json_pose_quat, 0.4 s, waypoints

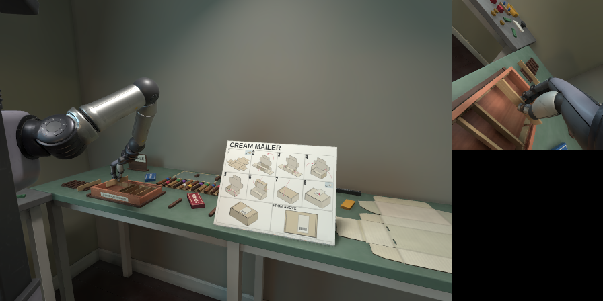R 448 -173 68, 2 8 -100, 51 86 8, 0, tips 12 33 104, 20 45 105, 6 46 105, -9 36 47. Base. Camera -627 -513 411, 97 -14 -20, -14 -99 1
{"arm": {"position": [0.448, -0.173, 0.068], "rotation": [0.001, -0.266, -0.963, -0.041], "gripper": 0.000, "thumb": [0.012, 0.033, 0.104], "index": [0.020, 0.045, 0.105], "middle": [0.006, 0.046, 0.105], "ring": [-0.009, 0.036, 0.047]}, "base": [0.000, 0.000, 0.000]}

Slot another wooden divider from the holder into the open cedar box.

{"arm": {"position": [0.450, -0.174, 0.058], "rotation": [-0.003, -0.266, -0.963, -0.052], "thumb": [0.013, 0.043, 0.100], "index": [0.019, 0.040, 0.104], "middle": [0.005, 0.042, 0.103], "ring": [-0.009, 0.035, 0.048]}}
